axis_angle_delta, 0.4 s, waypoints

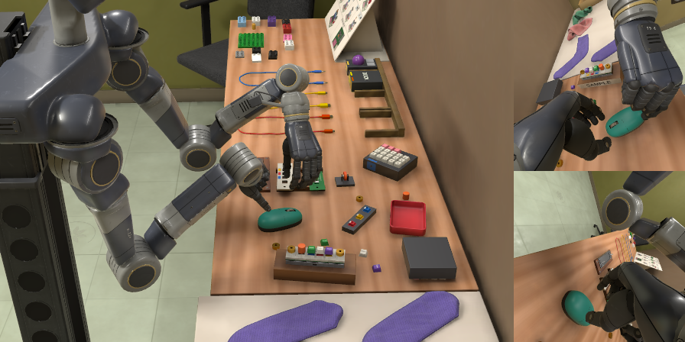R 389 104 85, 45 20 -87, -37 93 2, 27, tips 15 18 126, 15 77 127, 7 43 75, -10 41 66, -21 39 60. L 461 154 109, -16 3 -99, -36 93 9, 30, tips 15 -24 124, 21 -70 126, 4 -69 125, -12 -70 122, -27 -72 109. Base. Camera 401 -1336 1062, -1 85 -53, 100 0 -2

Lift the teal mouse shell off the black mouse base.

right position: 1.0 0.4 -0.8; rotation: -0.23 0.97 -0.01 1.1; gripper: 4.6; thumb: 0.0 -1.4 -0.1; index: 0.0 1.2 -0.2; middle: 0.0 0.0 0.0; ring: 0.0 0.0 0.0; little: 0.1 0.0 0.0
left position: -0.2 0.0 -1.6; gripper: 3.0; thumb: 0.0 -0.1 0.0; index: 0.0 0.0 0.0; middle: 0.0 0.0 0.0; ring: 0.0 0.0 0.0; little: 0.0 0.0 0.0
base: 0.0 0.0 0.0
